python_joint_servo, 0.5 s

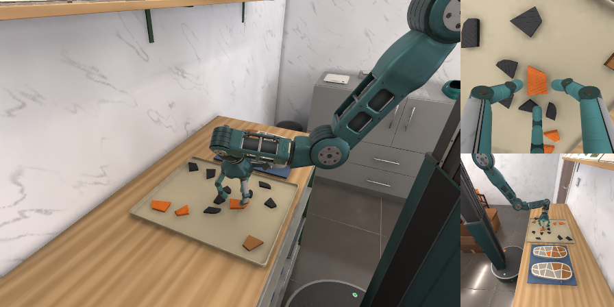R joints 4 21 74 -38 -110 -74, 465 -91 48, 0 0 -100, 48 88 0, 56, tips 0 -37 152, 31 18 152, -32 18 152. Torso joints 779. Base. Camera 416 602 622, 9 -85 -51, -99 -11 1
arm.servo_j([0.069, 0.374, 1.290, -0.671, -1.918, -1.296])
arm.gripper.move(0.056)
arm.move_thumb(0.000, -0.037, 0.152)
arm.move_index(0.031, 0.018, 0.152)
arm.move_middle(-0.032, 0.018, 0.152)
torso.move(0.779)
base.move(0.000, 0.000, 0.000)

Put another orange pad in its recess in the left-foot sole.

arm.servo_j([0.068, 0.375, 1.173, -0.649, -1.820, -1.215])
arm.gripper.move(0.057)
arm.move_middle(-0.031, 0.018, 0.152)
